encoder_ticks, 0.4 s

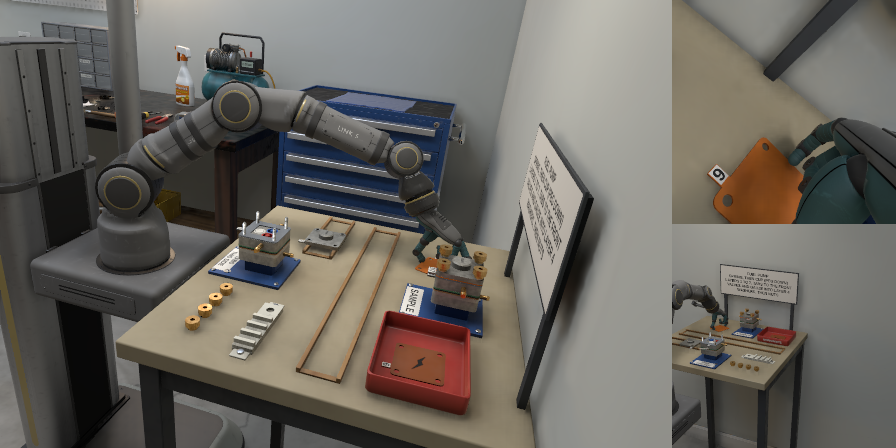R joints -22 44 -13 65 -14 42 41, 655 108 5, -2 1 -100, 95 -31 -2, 39, tips 13 4 97, 12 75 96, 5 37 57. Torso joints 424. Base. Camera 654 -735 420, -22 89 -39, 96 28 9
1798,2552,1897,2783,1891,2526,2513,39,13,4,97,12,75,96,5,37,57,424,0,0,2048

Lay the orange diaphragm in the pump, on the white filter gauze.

1802,2535,1902,2757,1896,2566,2496,25,13,11,97,14,66,95,5,37,54,424,0,0,2048
